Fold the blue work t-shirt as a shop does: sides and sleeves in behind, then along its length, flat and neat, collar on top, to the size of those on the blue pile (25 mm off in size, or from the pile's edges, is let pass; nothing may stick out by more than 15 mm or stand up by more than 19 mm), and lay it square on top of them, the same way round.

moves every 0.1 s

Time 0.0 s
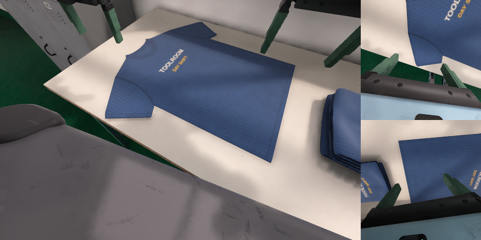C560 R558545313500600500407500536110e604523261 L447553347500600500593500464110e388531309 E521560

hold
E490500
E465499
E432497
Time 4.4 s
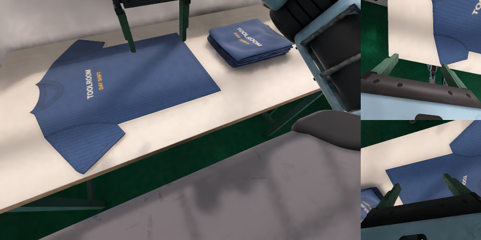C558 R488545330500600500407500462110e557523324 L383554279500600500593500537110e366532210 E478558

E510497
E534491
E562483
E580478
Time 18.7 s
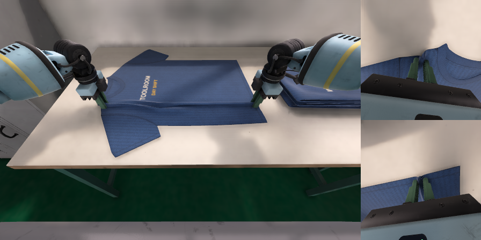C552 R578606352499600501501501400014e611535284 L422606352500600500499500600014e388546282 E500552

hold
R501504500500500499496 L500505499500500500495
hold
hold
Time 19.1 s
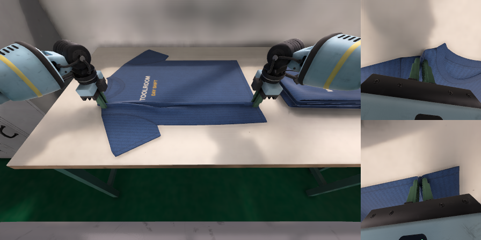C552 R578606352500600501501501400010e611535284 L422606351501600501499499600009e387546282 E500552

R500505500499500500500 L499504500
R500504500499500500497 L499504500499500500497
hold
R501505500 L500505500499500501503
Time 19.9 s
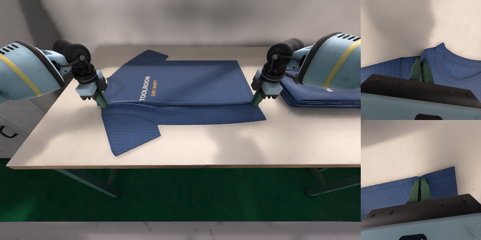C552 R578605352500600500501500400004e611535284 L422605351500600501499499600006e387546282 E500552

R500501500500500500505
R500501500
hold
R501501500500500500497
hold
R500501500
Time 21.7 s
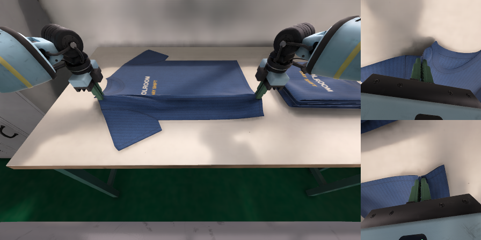C552 R578595354500600505501505400004e612531283 L422595353501600506500494600004e386542281 E500552

R501482503503500500500 L499481503502500500500
R501482503503500500500 L500482503503500500500
R500482503503500500500 L499482503503500501500
R500485503 L499485503502500501500
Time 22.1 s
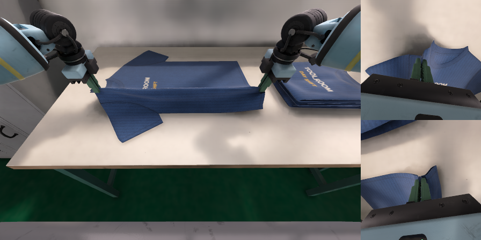C552 R578588355500600509501509400004e613528281 L422588355500600509500491600004e386539281 E500552

R500493501501500500500
R500498501 L500499501501500500500
hold
R500500500
hold
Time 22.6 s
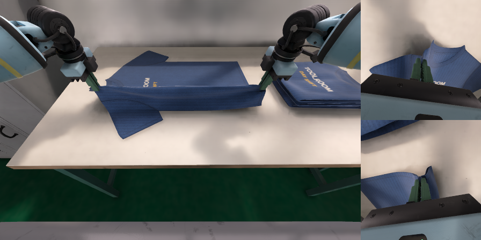C552 R578586356500599510501510401004e613527281 L422586355500599511500489599004e386538281 E500552

hold
hold
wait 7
R500491504502501500500 L500491504502500500500
R500483508504501500500 L500482508504500500500
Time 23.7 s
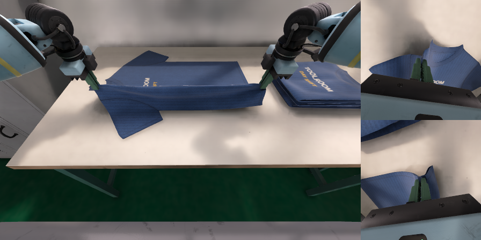C552 R578585356500599511500511401004e613526281 L422585356500599511500489599004e386538281 E500552

R500479509505500500500 L500478510504500500500
R501480509504500500500 L500480509504500500500
R501480510504500500500 L500480509504499500500
R500480510505500500500 L500480509504499500500
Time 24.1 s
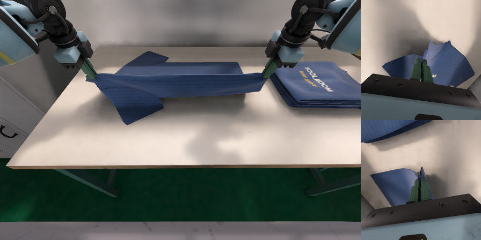C552 R578576360500599517500517401004e612523281 L422576360500598517499483598004e387534282 E500552

R500479509505500499500 L500480510505500500500
R500480509504500499500 L500480510505500500500
R500480510504500500500e495489500 L500481510504500500500
R500480510505500500500 L499480510504500501500
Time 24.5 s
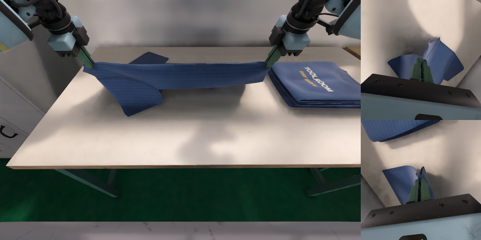C552 R578566365500597524500524403004e610520282 L422566365501597524499476597004e389531283 E500552

R500479510505500500500 L499479509505500501500
R501480509504500500500 L500480509505500500500
R501480509504500500500 L500480510504500500500
R500480510505500500500 L500480510504500500500
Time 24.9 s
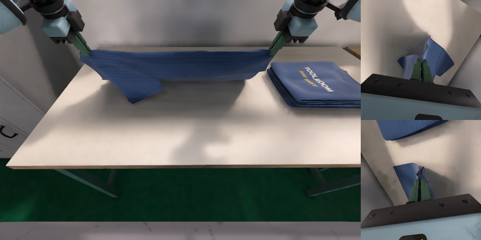C552 R578557369500595530500530405004e608516282 L422557369500595530499470595004e392527284 E500552

R500480510505500500500 L500480509505500500500
R500480509504500500500 L499480509505500500500
R500480509504500500500 L499480510505500500500
R500481509505501500500 L500481509504500500500
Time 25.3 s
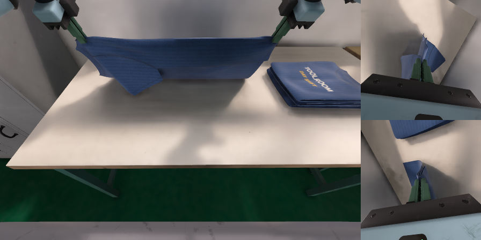C552 R578549373500593536500536407004e605514283 L422549373501593536499464593004e394524285 E500552

R500486505504501500500 L500486505504500501500
R500491500503500500500 L500491501503500501500
R500494498503500499500 L499494498503500500500
R501494498 L500495498
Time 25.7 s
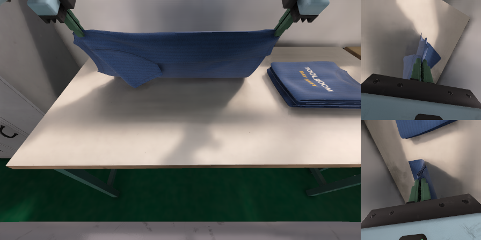C552 R578545374500592540500540408004e606512282 L422545373500592540500460592004e394522284 E500552

R501496499501500500500 L500497499502500500500
L500498500
hold
hold
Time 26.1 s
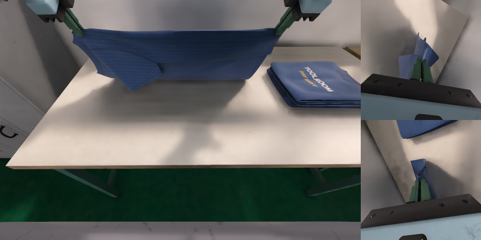C552 R578544374500591541500541409004e606512281 L422544373500591541500459591004e393522284 E500552

hold
hold
hold
R500500500
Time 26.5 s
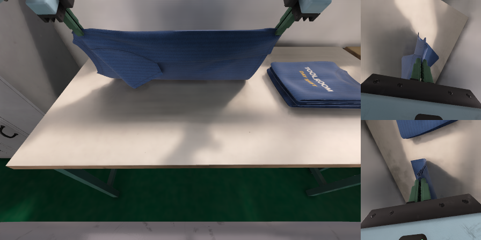C552 R578544374500591541500541409004e606512281 L422544373500591541500459591004e393522284 E500552

hold
hold
hold
hold
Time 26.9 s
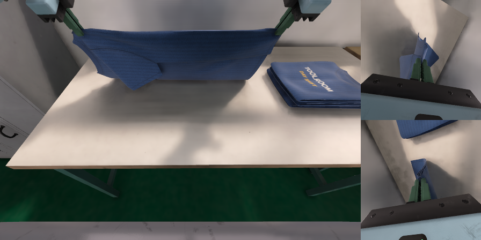C552 R578544374500591541500541409004e606512281 L422544373500591541500459591004e393522284 E500552

hold
hold
hold
hold
hold
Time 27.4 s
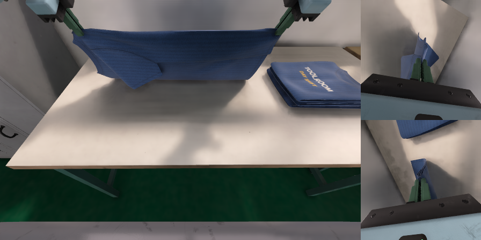C552 R578544374500591541500541409004e606512281 L422544373500591541500459591004e393522284 E500552

R500504494501500500500 L499504493
R500508489502499500500 L499508487e486503492
R500510486502500500500 L500510485501499501500e484502489
R500509485502500500500 L500509485e486504491
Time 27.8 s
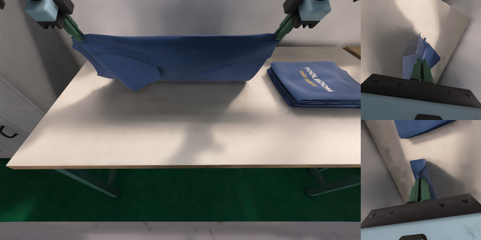C552 R578547370500591542500542409004e611513278 L422547369499591542499458591004e388523281 E500552

R501510486 L500509486501500500500e485506489
R500509486501500500500 L500510486502500500500e485506489
R500512485502500500500 L500512485502500500500e484510488
R500513484503500500500 L500514484502500500500e484509487
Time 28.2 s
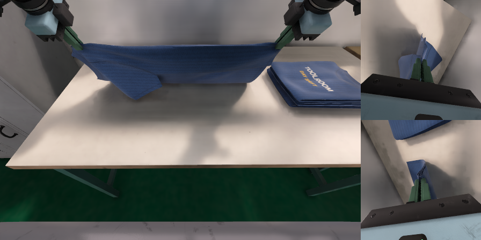C552 R578552363500589545501545411004e618515274 L422552363499590544499456590004e382526276 E500552

R500516483502500500500 L500515483502500500500
R501517483502500500500 L500516483502500500500
R501514484502500500500 L499514484503500500500
R500514484502500500500 L499515484
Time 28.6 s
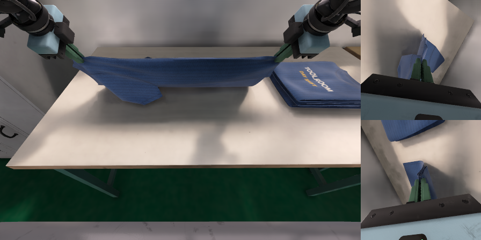C552 R578558356500588548501548412004e624518268 L422558355499588547499453588004e375530270 E500552

R500514484502500500500 L500515483502500500500
R500515484503500500500e512505487 L500515483503500500500
R500516483e512504486 L500515483
R501515483502500500500 L500515484502500500500
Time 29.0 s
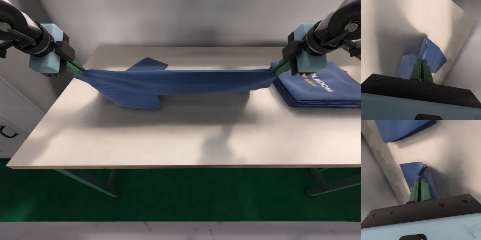C552 R578565349500586551501551414004e629520263 L422565348500586550499450586004e370533264 E500552

R501515484502500500500 L500515484502500500500
R500515484503500500500 L500514484503500500500
R500515483 L500515483
R500515483502500500500 L499515483502500500500
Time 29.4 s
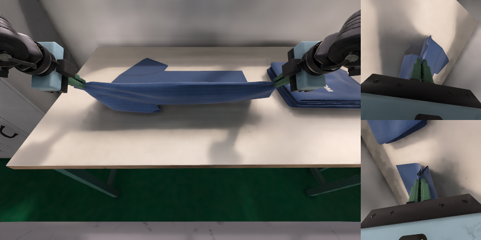C552 R578571343500584554501554416004e633524258 L422570342500585553499447585004e366536259 E500552

R500515484502500500500 L500515484502500500500
R500515484503500500500 L500514484503500501500
R501515485 L499515485
R501514485501500500500 L500514486502500500500
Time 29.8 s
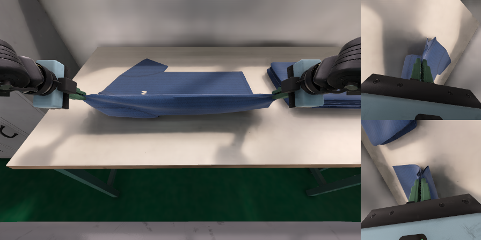C552 R578578335500583556501556417004e637528254 L422578334499583556500444583004e363539253 E500552

R500513486501500500500 L500514486
R500513486502500500500 L500513486501500500500
R500514486 L499513486501500500500
R500514486501500500500 L500513486502499500500
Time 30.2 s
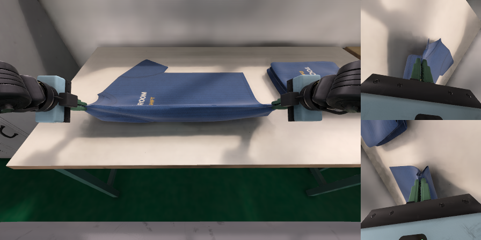C552 R578583329499582558501558418004e639531250 L422583329500582557500443582004e361541248 E500552

R500514486502500500500e503504492 L500514486
R501513486 L500514486501500500500
R501513487 L500513486502500500500
R500514486501501500500 L500513486
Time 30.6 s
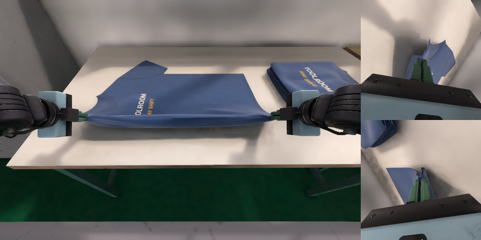C552 R578589323499580559501559420004e641534246 L422589323500581559499441581004e359543244 E500552

R500514486502501500500 L499514486501500501500
R501513486502500500500 L499514487501500501500
R500514486 L500513486502500500500
R500513487501500500500 L500512486
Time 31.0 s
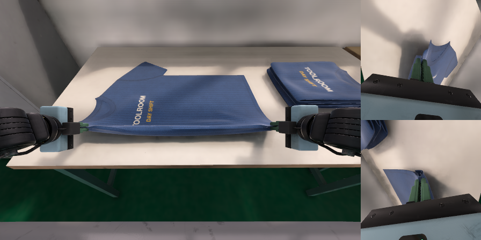C552 R578596317499579561500561421004e642537242 L422596316499579561499439579004e358544240 E500552

R500511488 L500511488
R500508490 L500509491
R501507491 L500507492
R500507491 L500506491
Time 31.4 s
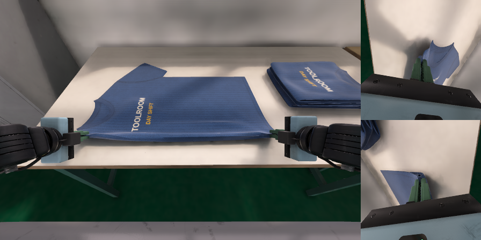C552 R578600312500579561500561421004e643539240 L422600311500579561499439579004e357545237 E500552

R500507491 L500507491
R500506492 L500507492
R500504495 L500504495
hold
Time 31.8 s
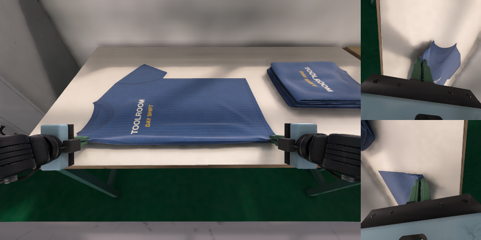C552 R578602309500579562500562421004e644540238 L422602308500579561499439579004e357545235 E500552

hold
hold
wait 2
R501499500500500499514 L499499500500500500514
R501498499499500499508 L499498500500500500508
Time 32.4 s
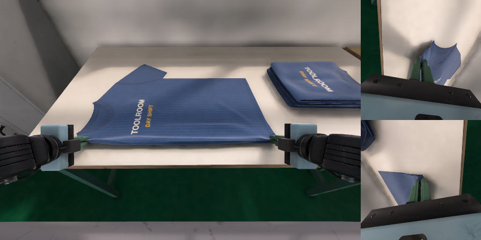C552 R578602309500579561500561421009e644540238 L422602308500579561499439579012e357545235 E500552

R501498499 L499498499
R501498499499500500505 L500499499499500500500
R500498498498500500500 L500498498498500500505
R500498498498500500510 L501498498498500500510
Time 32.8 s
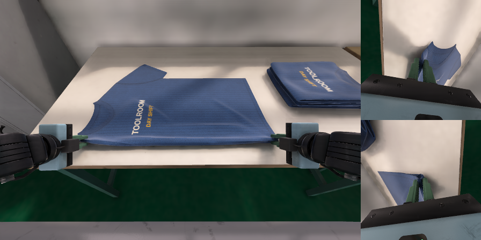C552 R578601308500580560501560420012e644540238 L422601308500580560499440580012e356545235 E500552

R500498498498500500500 L500498498497500500500
R500497498497500500500 L500497498497500500500
R500497496496500500500 L500497495496500500500
R500497493494500500500 L500497492494500500500
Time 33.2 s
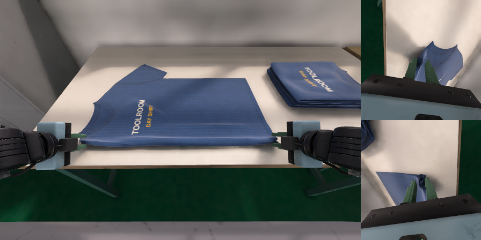C552 R578600307500583556501556417022e644539238 L422600306500583556499444583022e356544235 E500552

R500497491492500500500 L500497492492500500500
R500497492492500500503 L500497492492500500503
R500497493493500500500 L501497492493501500500
R500497492492500500500e500494503 L500497492492500500500
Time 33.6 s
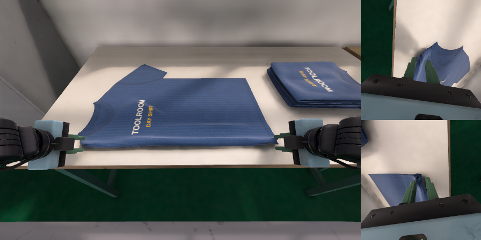C552 R578599303500589546501546411025e644538238 L422599303500589547500453589025e357543235 E500552

R499497492492500500500e500493504 L500497492492500500500
R500496492492500500508e499495504 L500496493492500500508
R500492494492500500500e500495504 L500492495492500500500
R500486497491500500507 L501487497491500500507
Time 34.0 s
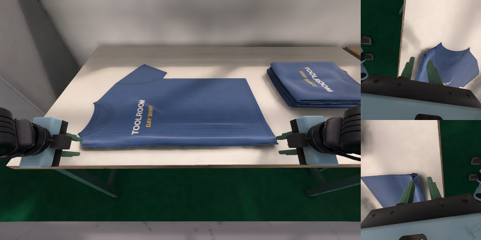C552 R578597300500593536501536407033e643535240 L422597300500593536499464593033e357542238 E500552

R500485499491500500500 L500484498491500500500
R500484500491500500505 L500483499491500500505
R500481505492500500500 L500481505492500500500e504491514
R500478511494500500505 L500479512494500500505
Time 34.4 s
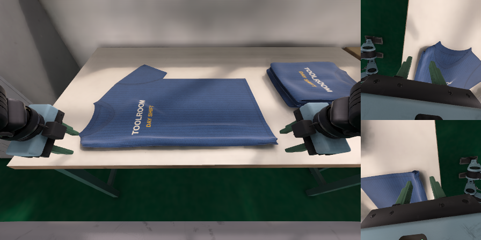C552 R578591300500597524501524403045e642532244 L422591299500597524500476597045e359540243 E500552

R500477514496500500500 L500478514495500500500
R499479514496500500500e493485512 L500479513496500500500
R499486509e495489508 L500486508
R500495503499500500500 L500495503499500500500
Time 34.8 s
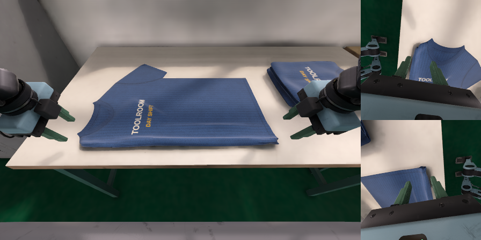C552 R578580306500598518501518402050e639526248 L422580305500598518500482598050e361537248 E500552

hold
hold
R500500500 B501500500
B509500500
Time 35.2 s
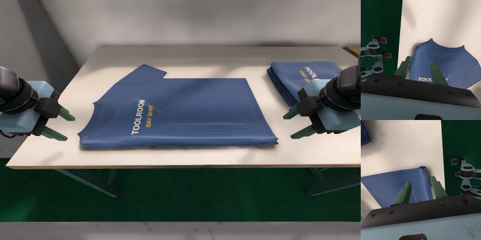C552 R578580306500598517501517402050e639526249 L422580305500599517500483599050e361537249 E500552

B524500500
B539500500
B549500500
B553500500
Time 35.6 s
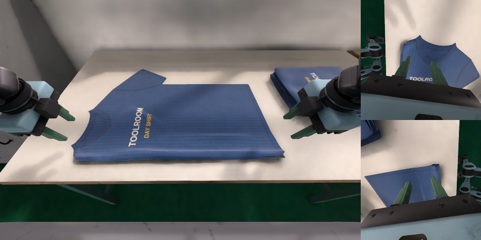C552 R578580306500598518501518402050e639526248 L422580305500598517499483598050e361537248 E500552

B548500500
B537500501
B521500501
hold
